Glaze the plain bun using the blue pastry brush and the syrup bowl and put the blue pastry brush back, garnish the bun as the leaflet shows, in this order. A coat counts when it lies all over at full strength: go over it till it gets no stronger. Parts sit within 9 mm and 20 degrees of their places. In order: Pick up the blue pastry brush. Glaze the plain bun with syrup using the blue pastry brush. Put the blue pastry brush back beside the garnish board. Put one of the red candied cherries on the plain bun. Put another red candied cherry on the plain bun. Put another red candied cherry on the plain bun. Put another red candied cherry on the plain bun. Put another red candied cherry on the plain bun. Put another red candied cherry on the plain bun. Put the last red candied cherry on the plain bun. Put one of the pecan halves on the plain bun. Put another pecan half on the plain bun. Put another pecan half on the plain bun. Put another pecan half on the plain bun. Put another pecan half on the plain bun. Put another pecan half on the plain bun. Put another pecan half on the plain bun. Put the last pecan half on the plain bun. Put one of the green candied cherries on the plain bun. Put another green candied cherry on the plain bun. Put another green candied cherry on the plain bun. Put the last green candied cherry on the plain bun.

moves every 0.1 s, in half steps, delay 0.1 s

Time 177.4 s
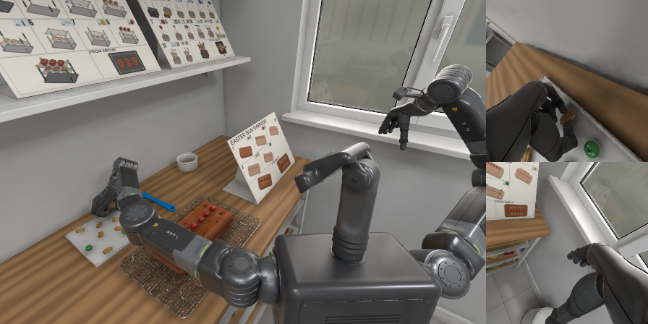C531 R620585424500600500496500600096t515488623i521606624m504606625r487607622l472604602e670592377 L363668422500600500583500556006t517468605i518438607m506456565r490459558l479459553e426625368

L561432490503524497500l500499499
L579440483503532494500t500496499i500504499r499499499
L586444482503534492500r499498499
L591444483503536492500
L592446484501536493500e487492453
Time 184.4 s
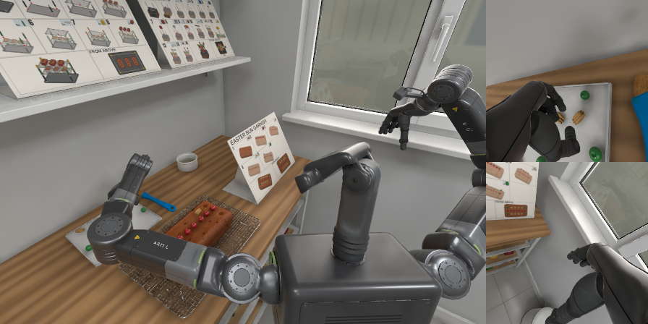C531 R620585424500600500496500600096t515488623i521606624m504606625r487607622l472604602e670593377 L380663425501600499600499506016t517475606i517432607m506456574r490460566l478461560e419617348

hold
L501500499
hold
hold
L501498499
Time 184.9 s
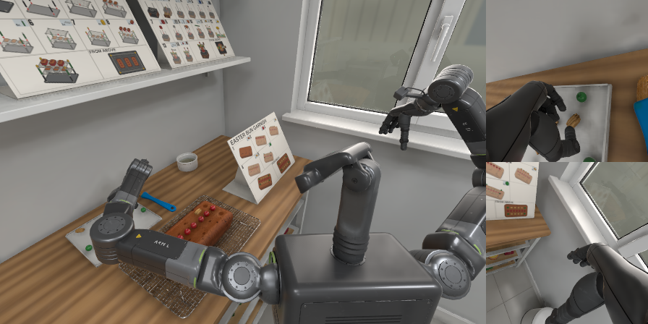C531 R620584424500600500496500600096t515488623i521606624m504606625r487607622l472604602e670592377 L379666425500600500600500507016t517475606i517432607m506456574r490460566l478461560e419618349

hold
L503506497500504500500
L503520497500512500500
L501528499500514500500
L500522497
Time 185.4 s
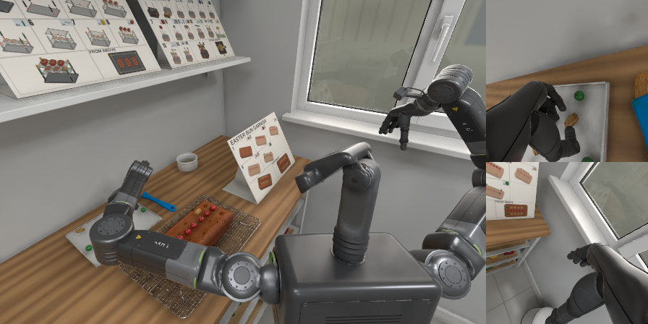C531 R620585424500600500496500600096t515488623i521606624m504606625r487607622l472604602e670592377 L379668425500600500600500503016t517475606i517432607m506456574r490460566l478461560e419619348

L501512499
hold
hold
Li500500501
hold
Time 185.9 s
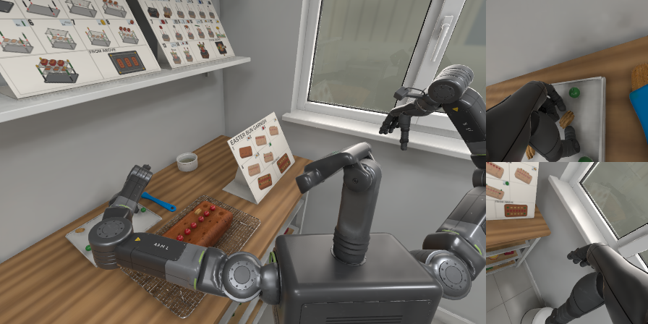C531 R620585424500600500496500600096t515488623i521606624m504606625r487607622l472604602e670592377 L379671425500600500600500499015t517474606i517432607m506456574r490460566l478461560e419620347

Lt500498500i500502501
Lt500495500i500504501
hold
Li500504501
Li500504501
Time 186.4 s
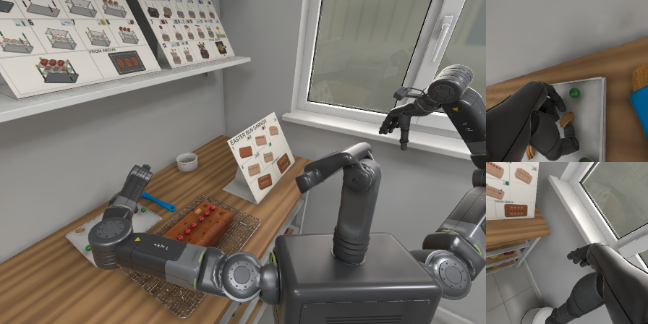C531 R620585424500600500496500600096t515488623i521606624m504606625r487607622l472604602e670593377 L379671425500600500600500500011t517471606i517433607m506456574r490460566l478461560e419620347

Lt500499500i500504500
Lt500499500i500505500
Lt500498500
Lt500497501i500504501
Lt500501500i500501500
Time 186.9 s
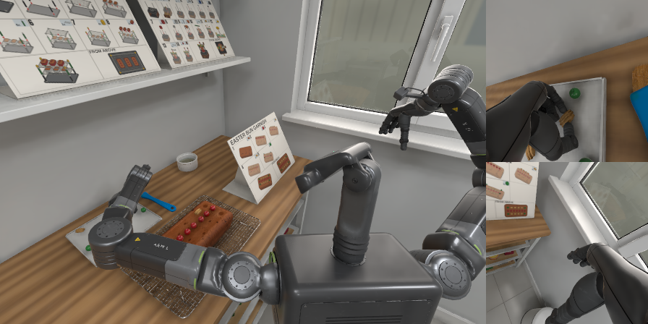C531 R620585424500600500496500600096t515488623i521606624m504606625r487607622l472604602e670593377 L379671425500600500600500500007t517469606i518436607m506456574r490460566l478461560e419620347

Lt500499499i500503499m500500499r500500498l501499498
Lt501498498i501504498m500500497r500500497
Ll501500497
Lt501497499m500500497r500500497l501500497
L504500499i500504500m500500497r500500497
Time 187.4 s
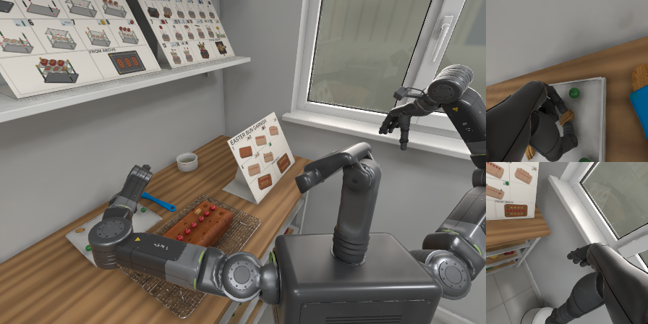C531 R620585424500600500496500600096t515488623i521606624m504606625r487607622l472604602e670593377 L379671425500600500600500500006t518467605i518437606m506456571r490460564l479461558e419620347

L504490499m500500497r500500497l500500498
L506478497m500500497r500500497l500500498
L508452497500502500500t500497499i501504499m500500497l500500498
L516432493500504500500t500496499m500500497r500499497l500499498
L540424483500512497500i501504499m500500497l500499498
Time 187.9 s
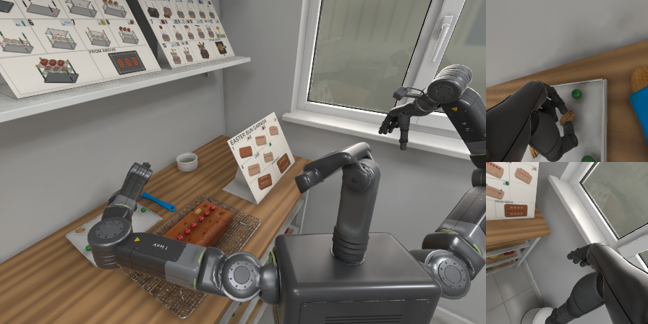C531 R620585424500600500496500600096t515488623i521606624m504606625r487607622l472604602e670592377 L379667425500600500600500499005t518467606i518438607m506456567r490460559l479461554e419619346

L565428474500520494500r500499498
L579432469500524494500t500495498m500499498r500499498l500499499
L583436467499526493500
L585440466497526492500
L588444466496526493500i500504498r499498499l500499499
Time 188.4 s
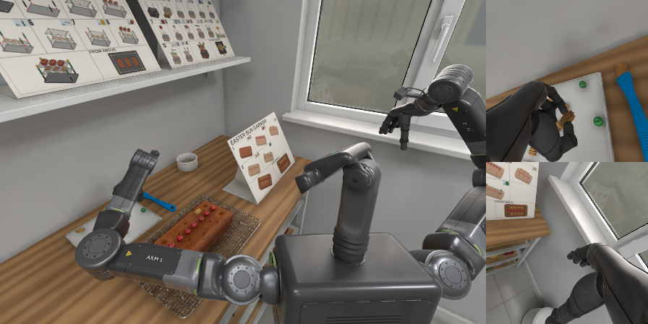C531 R620584424500600500496500600096t515488623i521606624m504606625r487607622l472604602e670592377 L395649419504600500598496482005t517467606i518439608m506456563r490458556l478459552e417621338

L592452465496528493500
L598460465497530492500
L599470463496530490500
L599480463494530492500
L600488462494532492500
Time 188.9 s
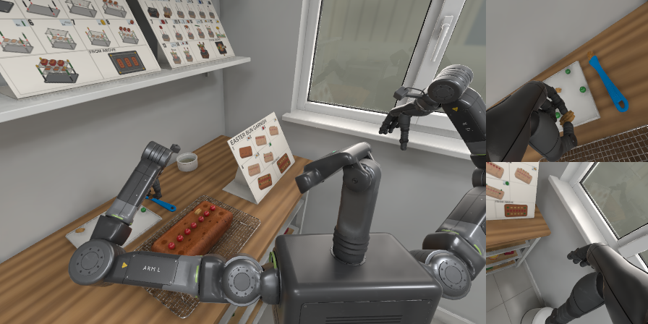C531 R620585424500600500496500600096t515488623i521606624m504606625r487607622l472604602e670592377 L419638410510599496590490458005t517467606i518439608m506455563r490457555l478458551e417622334

L602496463494532492500
L602500463494530492500
L598508465494530492500
L579528472494524492500
L554546480494516494500
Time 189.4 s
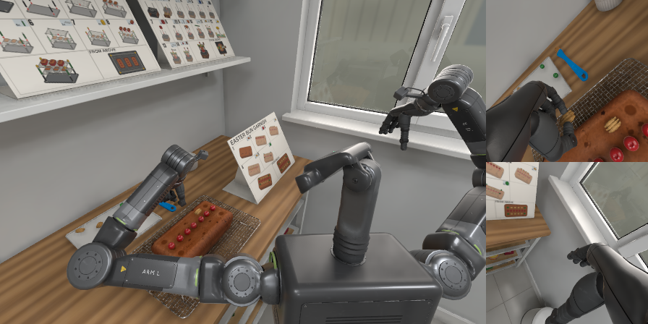C531 R620585424500600500496500600096t515488623i521606624m504606625r487607622l472604602e670592377 L445637400513599489575483436005t517467606i518439607m506455563r490457555l478458551e417622333

L528546489496508496500
L511532497499504499500
L503514500
hold
L501498499
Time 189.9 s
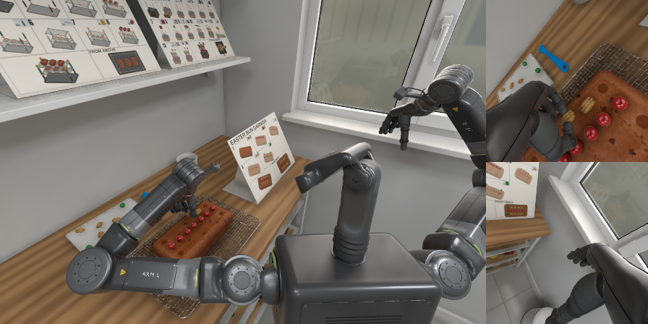C531 R620585424500600500496500600096t515488623i521606624m504606625r487607622l472604602e670592377 L452647397514598485569480431005t517467606i518439607m506455563r490457555l478458551e416625331

hold
hold
L503508497500496497500
L503518497500492497500
L501518499
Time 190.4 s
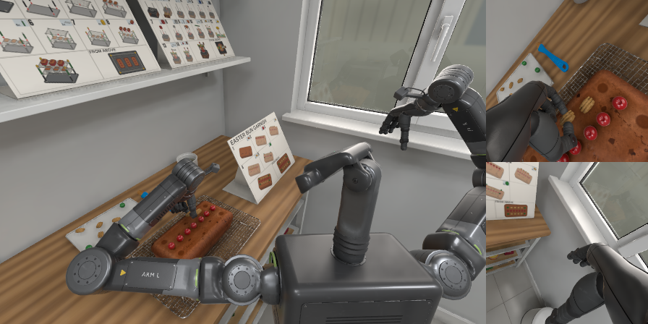C531 R620585424500600500496500600096t515488623i521606624m504606625r487607622l472604602e670592377 L452647397515598485569479431005t517467606i518439607m506455563r490457555l478458551e416625330

L501512499
hold
hold
hold
Lt500498499i500502499
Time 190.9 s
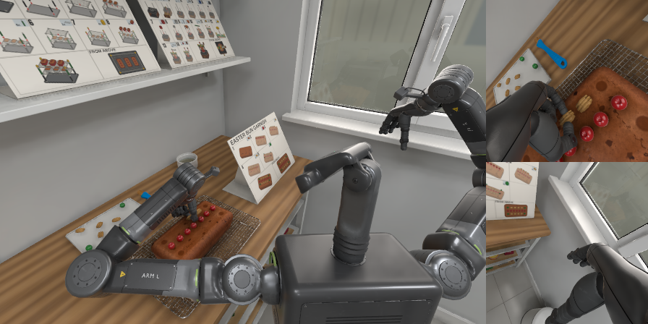C531 R620585424500600500496500600096t515488623i521606624m504606625r487607622l472604602e670592377 L452650397516598486571478433005t517467606i518439607m506455563r490457555l478458551e416626330

Lt500499500i500501500
Lt500501500i500499500
Lt500502500i500498500
Lt500503500i500498500
Lt500503500i500497500
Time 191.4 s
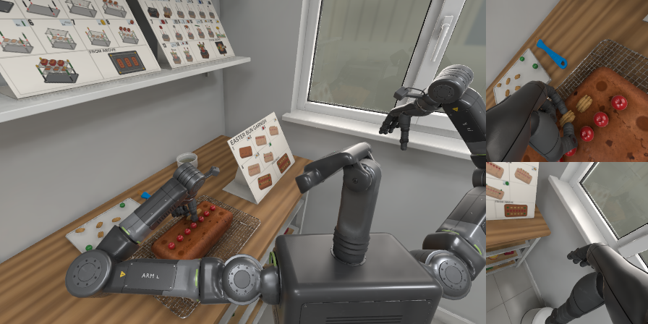C531 R620585424500600500496500600096t515488623i521606624m504606625r487607622l472604602e670592377 L452650397516598486571479433007t517469607i518437608m506455563r490457555l478458551e416626330

Lt500505500i499495500m500501504r500502504l501502503
Lm500501507l500501503
Lm500502507r500502507l501502506
Lm500500506r500500504l500501504
L501490499m500500504r500500504l500500503
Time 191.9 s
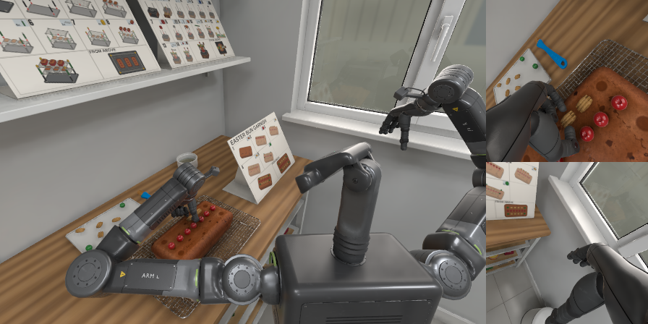C531 R620585424500600500496500600096t515488623i521606624m504606625r487607622l472604602e670592377 L452650397516598486571479433015t517474607i517432608m506457569r490459560l478460554e416626330

L501474499m500499503l500500502
L490454507501498501500r500500502
L473436518504500504500r500500502
L452438534507500507500l501500501
L431456550508500511500r500501501
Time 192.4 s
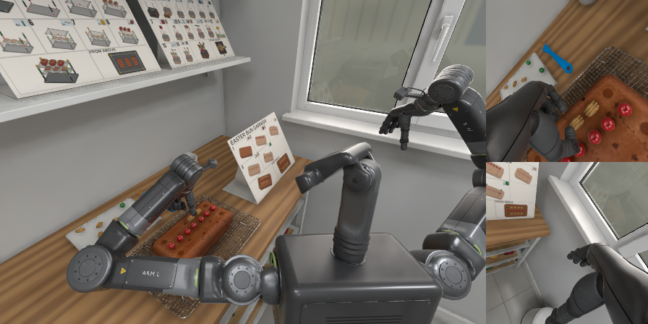C531 R620585424500600500496500600096t515488623i521606624m504606625r487607622l472604602e670592377 L450642399515598487572480433016t517475607i517432608m506456574r490459565l478460558e417623332

L417474558508500511500
L411480561511502511500l500501501
L412482559513502513500
L415482557511500514500
L429484548508500511500
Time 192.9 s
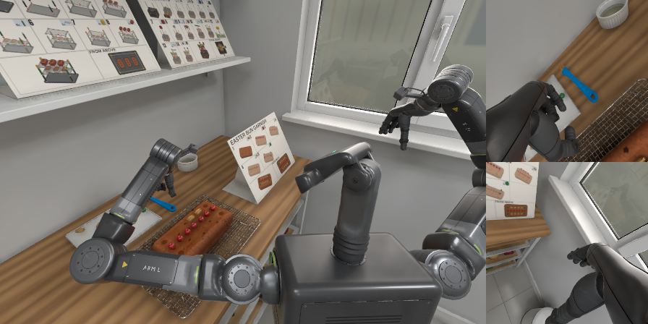C531 R620585424500600500496500600096t515488623i521606624m504606625r487607622l472604602e670593377 L428634414506600495572492431016t517475607i517431608m506456574r490460566l478461560e417621335

L452488534508500508500
L473492518
L490494507
L499496501
hold
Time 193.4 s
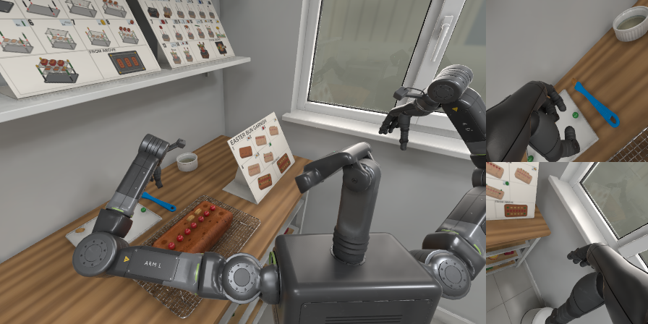C531 R620585424500600500496500600096t515488623i521606624m504606625r487607622l472604602e670592377 L416632423500600500573500431016t517475607i517431608m506456574r490460566l478461560e417620338

hold
hold
hold
L503498497
hold
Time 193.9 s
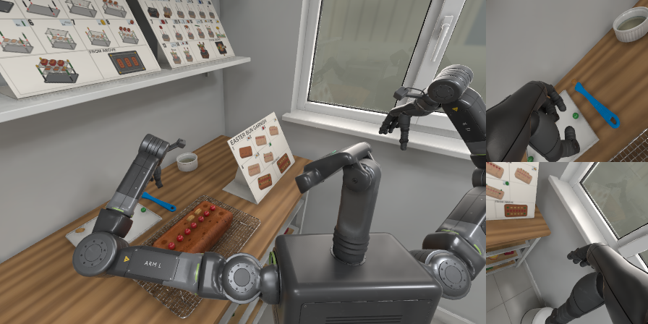C531 R620585424500600500496500600096t515488623i521606624m504606625r487607622l472604602e670592377 L416632423500600500573500431016t517475607i517431608m506456574r490460566l478461560e417620338

hold
hold
B498501499
B490506498
L501496496 B480513496
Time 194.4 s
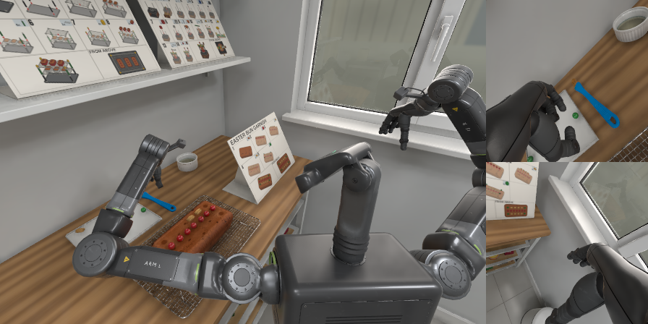C531 R620585424500600500497500600096t515488623i521606624m504606625r487607622l472604602e670592376 L416632423500600500572500431016t517475607i517431608m506456574r490460566l478461560e417620337

B470519495
B461524493
B454528491
B449531490
B447533490
